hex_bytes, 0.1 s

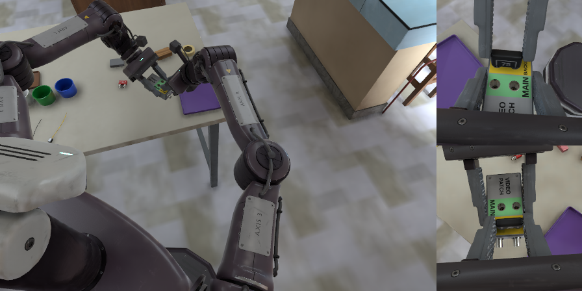R -153 674 628, -62 69 37, 52 0 86, 31. L -179 704 638, 63 68 -38, -52 0 -85, 50. Camera 859, 1 86 51, 100 -1 0

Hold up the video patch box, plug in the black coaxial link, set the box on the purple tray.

8188007E4800800800FFF800800800800800800A38
